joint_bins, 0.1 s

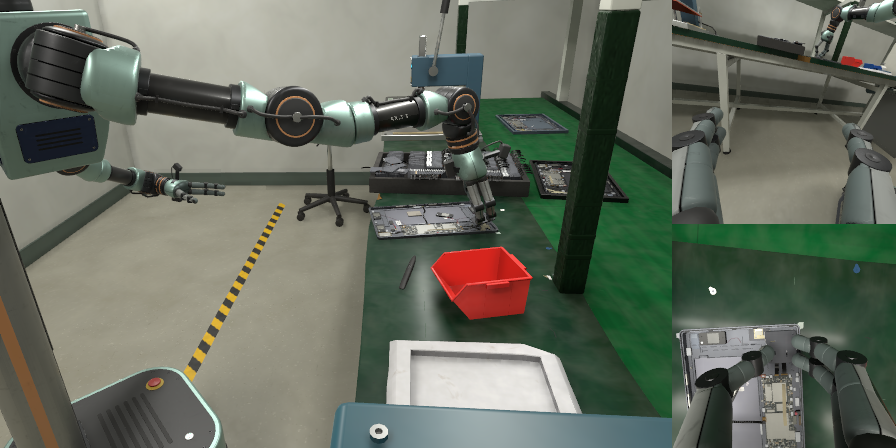R joints 66 21 25 3 -76 108, 716 -496 788, 25 -17 -95, -59 -81 0, 19, tips 0 -19 144, 12 16 146, -12 16 146. L joints 7 33 45 126 -84 -21, 480 348 661, 51 -86 -9, -85 -51 14, 126, tips 0 75 145, 12 -74 147, -12 -74 147. Torso joints 573. Camera -78 -1029 1191, 56 72 -41, 78 -63 -4

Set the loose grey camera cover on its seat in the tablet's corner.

128 128 126 128 130 128 8 128 128 128 128 128 128 128 128 128 128 128 128 128 128 128 255 128 128 128 128 128 128 128 128 128 128
